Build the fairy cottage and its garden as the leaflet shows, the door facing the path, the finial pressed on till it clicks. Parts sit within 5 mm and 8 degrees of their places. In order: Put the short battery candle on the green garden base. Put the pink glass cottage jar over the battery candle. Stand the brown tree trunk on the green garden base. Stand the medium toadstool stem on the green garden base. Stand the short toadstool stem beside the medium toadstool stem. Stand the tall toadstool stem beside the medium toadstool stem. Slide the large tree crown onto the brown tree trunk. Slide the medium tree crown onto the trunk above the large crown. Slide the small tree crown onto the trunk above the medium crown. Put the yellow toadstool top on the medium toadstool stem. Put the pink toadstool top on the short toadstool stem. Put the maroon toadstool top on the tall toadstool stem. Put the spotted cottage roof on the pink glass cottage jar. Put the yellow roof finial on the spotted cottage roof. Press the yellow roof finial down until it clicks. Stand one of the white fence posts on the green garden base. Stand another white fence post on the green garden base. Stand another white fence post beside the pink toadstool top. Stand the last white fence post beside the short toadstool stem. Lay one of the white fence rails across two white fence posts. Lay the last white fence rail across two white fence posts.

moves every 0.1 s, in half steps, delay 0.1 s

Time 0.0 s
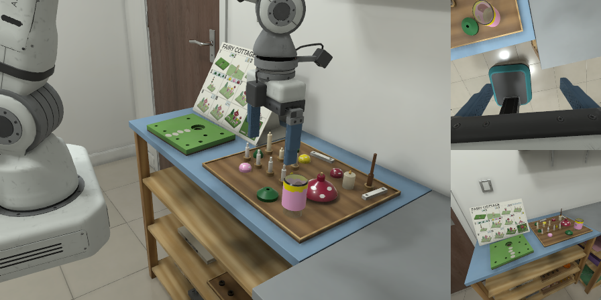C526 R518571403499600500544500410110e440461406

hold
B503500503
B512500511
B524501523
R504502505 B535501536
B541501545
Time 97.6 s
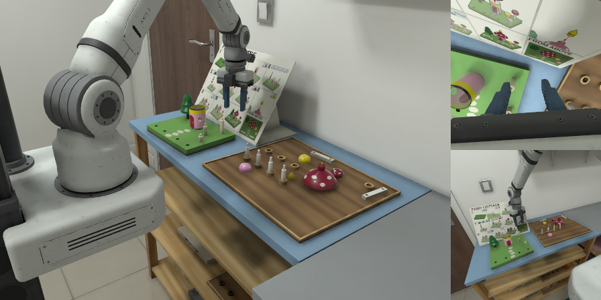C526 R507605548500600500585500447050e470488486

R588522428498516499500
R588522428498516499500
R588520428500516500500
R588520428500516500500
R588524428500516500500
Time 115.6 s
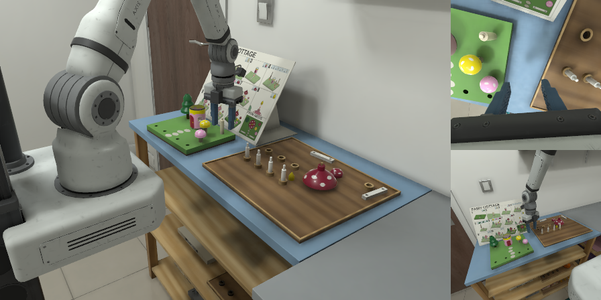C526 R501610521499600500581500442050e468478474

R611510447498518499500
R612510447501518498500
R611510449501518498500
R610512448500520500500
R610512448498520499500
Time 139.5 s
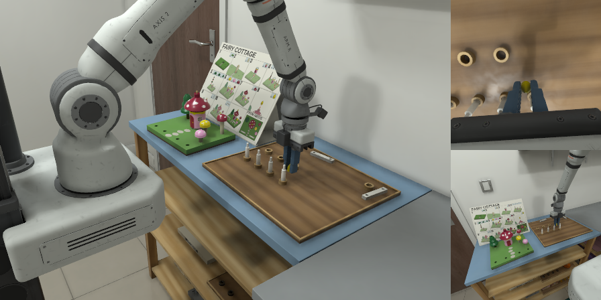C526 R542623481500600500555500416015e497488457

R446436562500488500500
R438444574500484500500
R432454580499482502500
R429462582499482502500
R428466584502482501500
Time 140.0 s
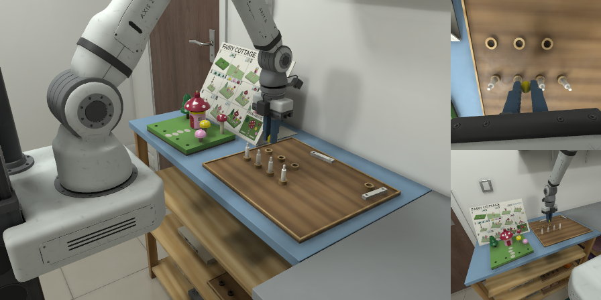C526 R527609498500600499565499424015e482478461

R428468584502480501500
R428470584502480501500
R427470586500482500500
R427470586500482500500
R428470584500482500500
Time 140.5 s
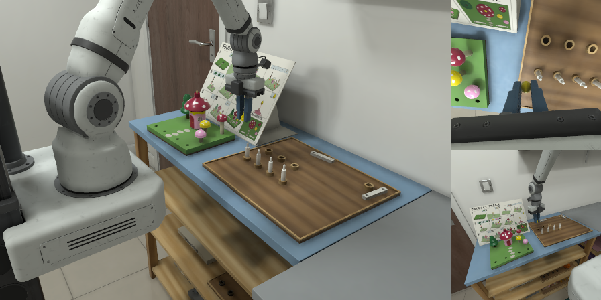C526 R509601519501600499576499435015e470475468

R428472584501480503500
R429472585501480503500
R428470584502482501500
R427472586500482500500
R427472586500482500500
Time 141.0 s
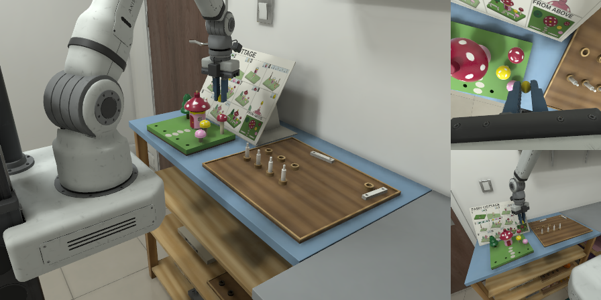C526 R491593540500600500586500448015e460476475

R430478583502482501500
R433482578502482501500
R445490564502484501500
R457498548500488500500
R476508530
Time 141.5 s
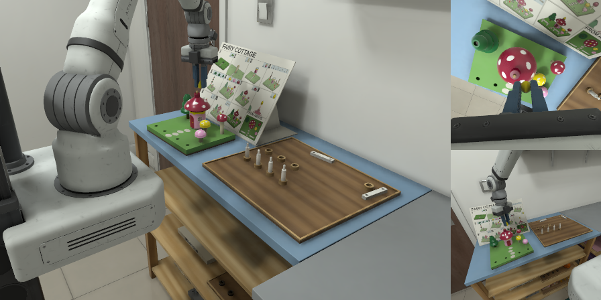C526 R475589559500600500592500462015e452480484

R486510515
R494508508502498501500
hold
hold
hold
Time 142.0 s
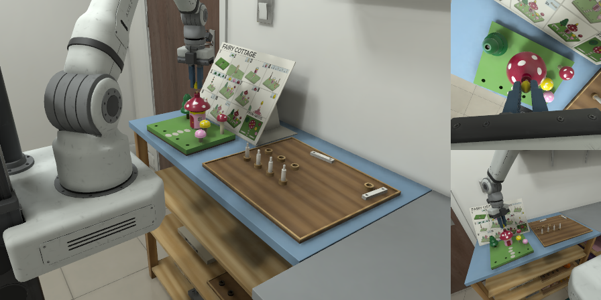C526 R473591563500600500593500464015e450482487

R500508500
R500514500
R500516500
R500512500
R500510500
R500514500
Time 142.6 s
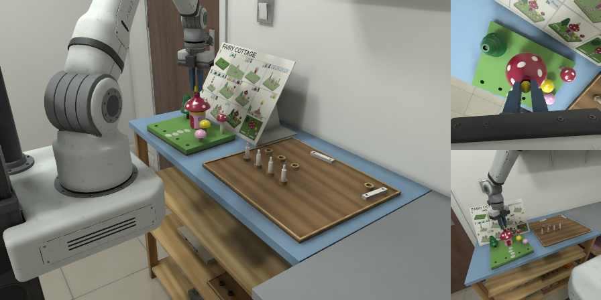C526 R473593563500600500593500464015e451483488

hold
hold
hold
R500502500500500500510
hold
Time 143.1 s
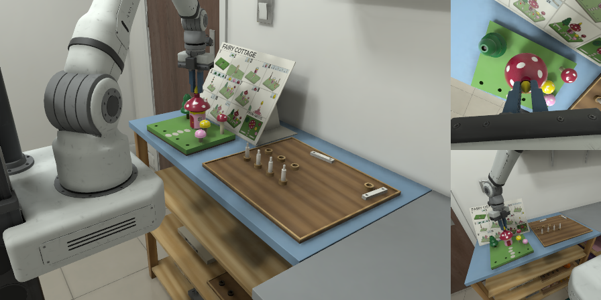C526 R473595563500600500593500464015e451484489

hold
hold
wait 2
R497486501
R495474502
R495464502
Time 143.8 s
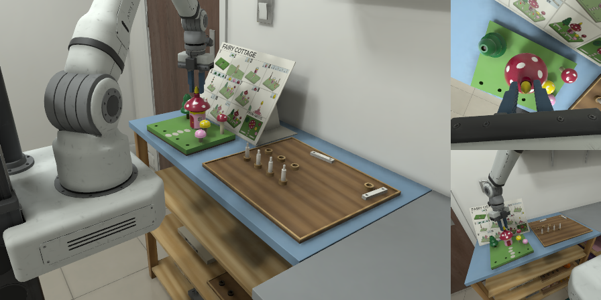C526 R473594563500600500593500464025e451483489

R497466501
R500476500
hold
hold
hold
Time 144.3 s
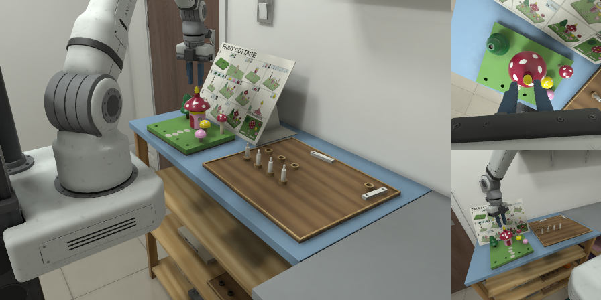C526 R472588563500600500593500464025e450481486

R500500500500500500475
hold
hold
hold
hold
hold
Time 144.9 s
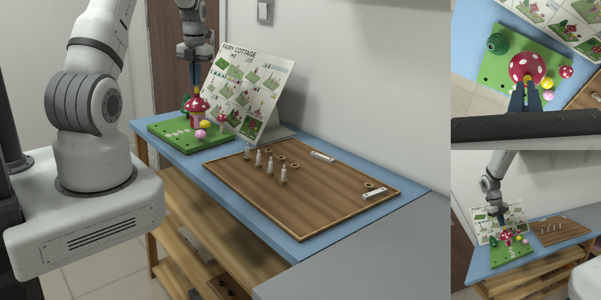C526 R472588563500600500593500464001e450481486

hold
hold
R500504500
R500508500
R500512500
R500514500
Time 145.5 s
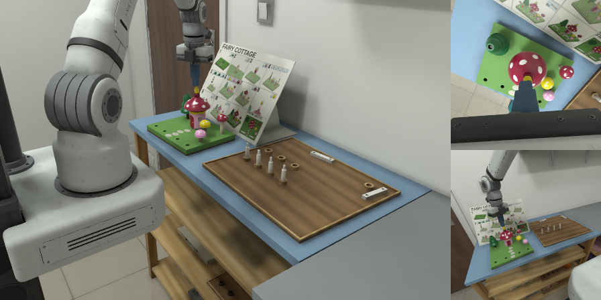C526 R472589563500600501593500464000e450481487

R498518499
R500524500497500501500
hold
hold
R500514500
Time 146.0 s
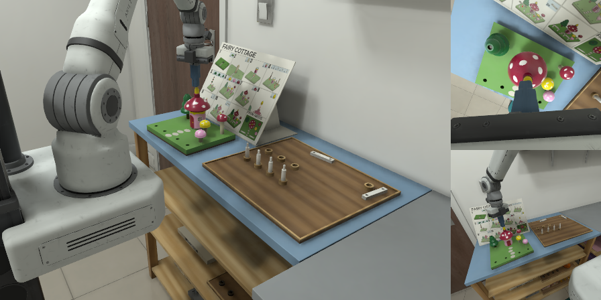C526 R472590563500600500593500464000e450482487

R498508499
R500498500
R500488500
R500488500
hold
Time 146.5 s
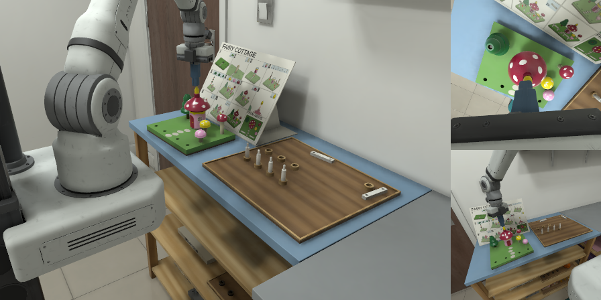C526 R472588563500600500593500464000e450482487

hold
hold
R503488495500502500526
R509478487
R527484464500506500500
R546500441500510500500
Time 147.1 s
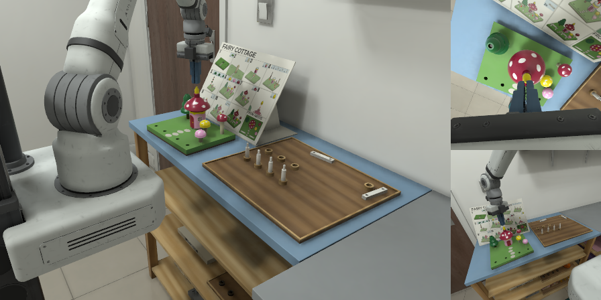C526 R473585561500600500593500463011e450479484

R560518423500512500500
R565528417500512500500
R565538412500514500500
R567540413500514500500
R567542413498514499500
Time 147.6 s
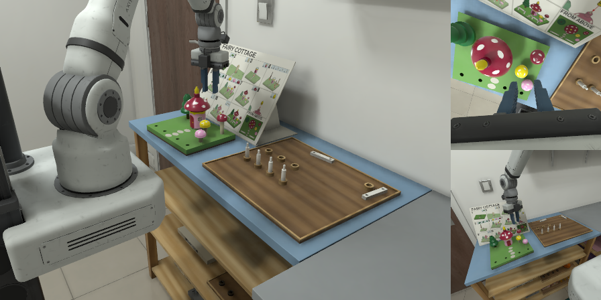C526 R488592542499600500588501453026e458475475

R567544413498514499500
R566546415499514497500
R566546415501514498500
R563546417500512500500
R557548424500512500500
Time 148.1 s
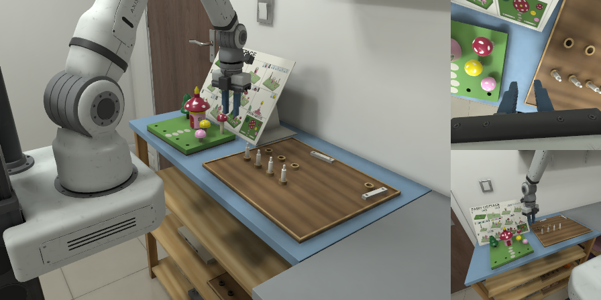C526 R503602522500600500583500444026e466475470

R544544440498510499500
R533538458
R519528476498504499500
R510522485
R505512494
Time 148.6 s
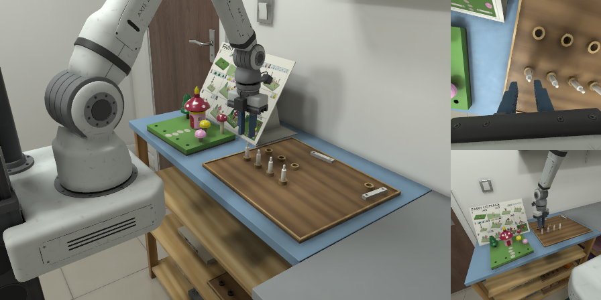C526 R513612509500600499579500438026e475479469

R501504498
hold
hold
hold
R500512500
R500526500
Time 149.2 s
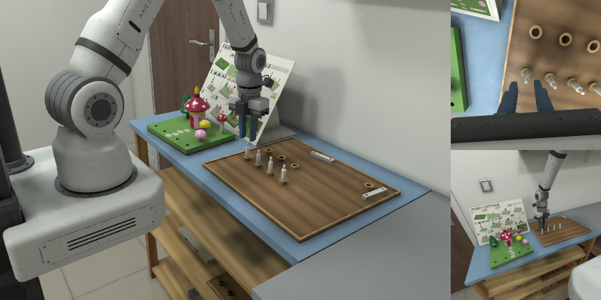C526 R514613508500600499578500438026e476479469

R500542500
R500546500
R500542500
R500532500
R500522500
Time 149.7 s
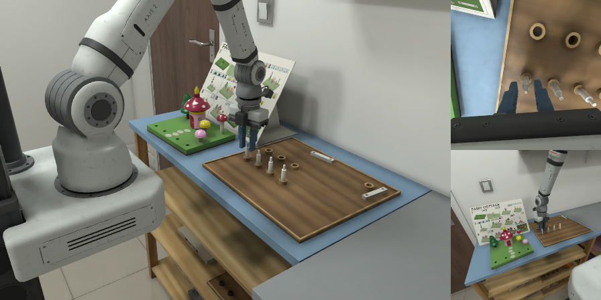C526 R514623508500600499578500438026e480485473

R500514500
R500508500
hold
hold
hold
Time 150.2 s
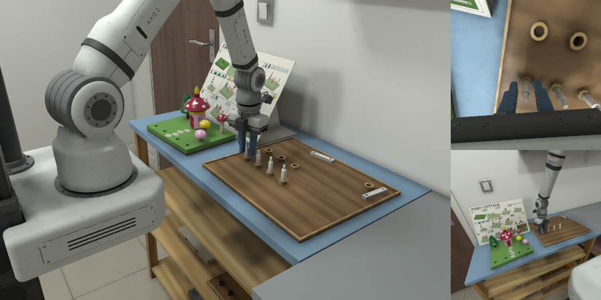C526 R514626508500600499578500438026e482487475

R500498500500500500474
hold
hold
hold
hold
hold
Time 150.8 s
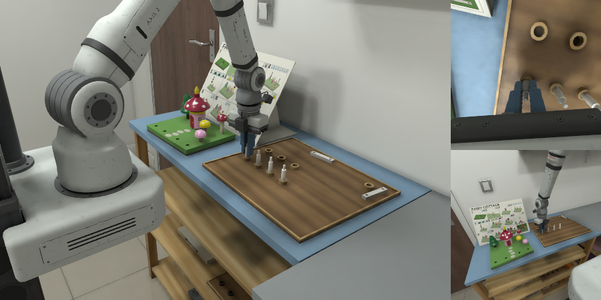C526 R514626508500600499578500438010e482487475

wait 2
R498484499
R496470500
R477460502500496500500
R453462505500492500500
R422470512500488500500
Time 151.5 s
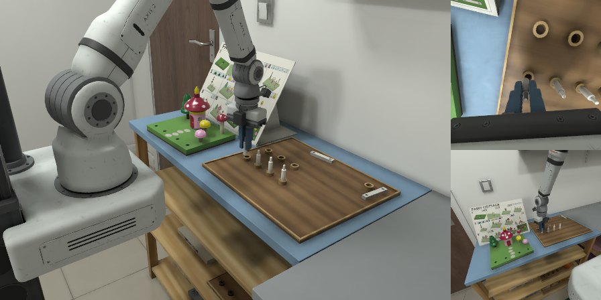C526 R511620508500600499579500439010e479483473

R401478517500486500500
R392486523500482500500
R391490529502482501500
R391494536501482503500
R392496544501482503500
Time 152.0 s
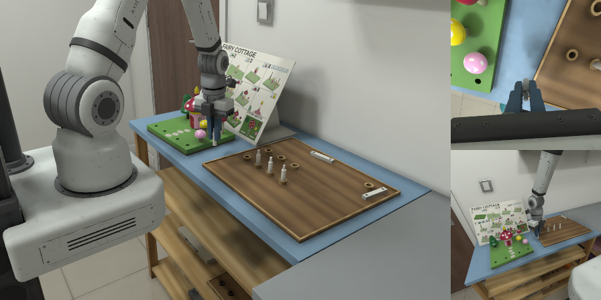C526 R487616514501600500587499450010e464476474

R397496553499482502500
R400498559500482500500
R405498566500482500500
R409498572501482503500
R417498579501482503500
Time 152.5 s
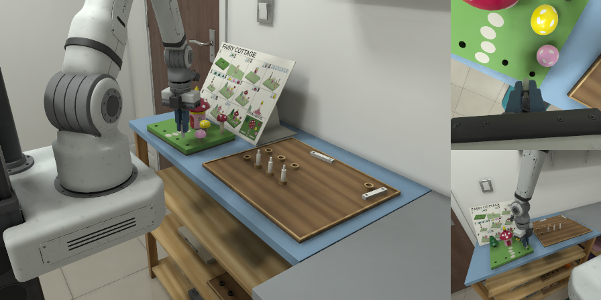C526 R462615528501600499593499464010e449477481

R423498584501482503500
R427500591502482501500
R432502593502482501500
R441506593500482500500
R450508589500484500500
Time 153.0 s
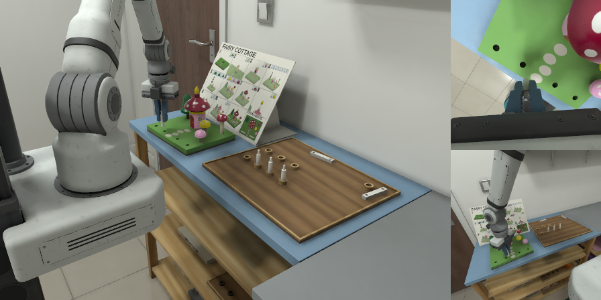C526 R443615550500600499598500480010e439483491

R462512575502488501500
R474514556502490501500
R485516533
R493514519500496500500
R496508507
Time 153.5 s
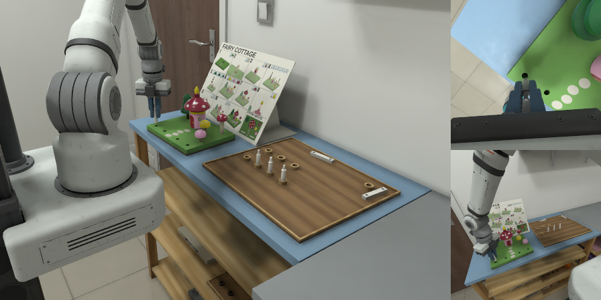C526 R436619564500600499599500488010e434493500

R499504502
hold
hold
hold
R500506500
R500514500
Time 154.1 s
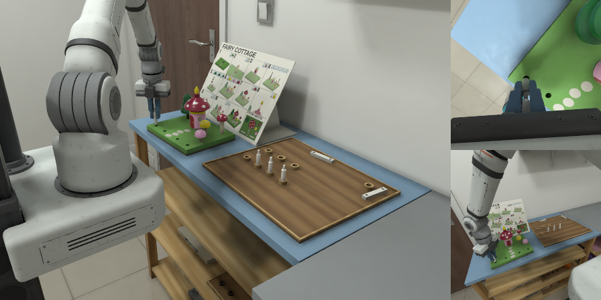C526 R435619565500600499599500489010e433494501

R500518500
R500514500
R501514498
R500520500
R500520500
